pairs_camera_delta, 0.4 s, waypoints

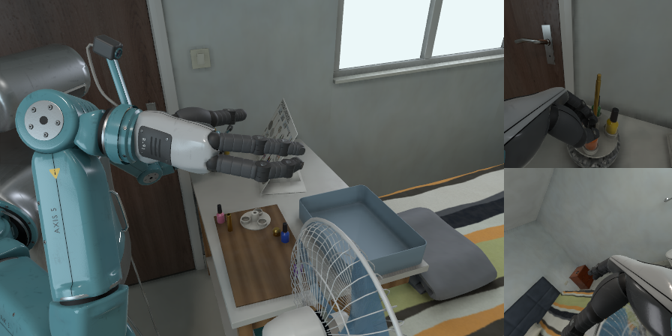R 12 -41 398, 85 -14 51, 51 46 -73, 96, tips 15 -12 123, 21 106 124, 4 106 125. L -146 -83 1565, 40 31 86, 83 26 -48, 8, tips 15 -35 124, 24 -57 126, 7 -59 126. Base. Camera 805, -5 -86 -50

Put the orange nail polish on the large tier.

L: position x=-6 y=+1 z=-2 grip=-8 thumb thumb_x=+1 thumb_y=-6 thumb_z=-2 index index_x=+0 index_y=+3 index_z=-1 middle middle_x=+0 middle_y=+4 middle_z=-2 | base forward=+0 left=+0 turn_left=+0.0
